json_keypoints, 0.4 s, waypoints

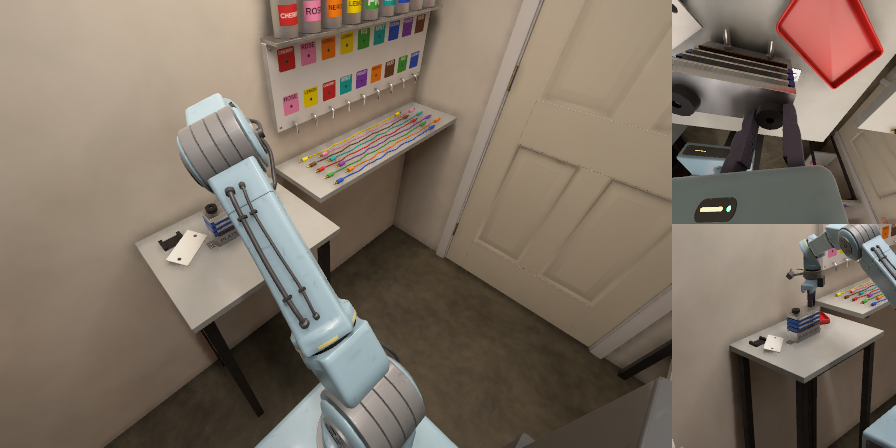R 658 -156 122, 0 0 -100, 42 -91 0, 28. Base. Camera -1 127 635, 52 -50 -69, -70 -72 0
{"arm": {"points": [658.6, -155.9, 242.3, 648.3, -134.4, 122.3, 668.6, -178.0, 122.4]}, "base": [0.0, 0.0, 0.000]}

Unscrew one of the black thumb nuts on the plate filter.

{"arm": {"points": [666.2, -145.4, 242.4, 656.6, -143.4, 122.4, 676.0, -147.9, 122.4]}, "base": [-0.2, 0.0, 0.000]}
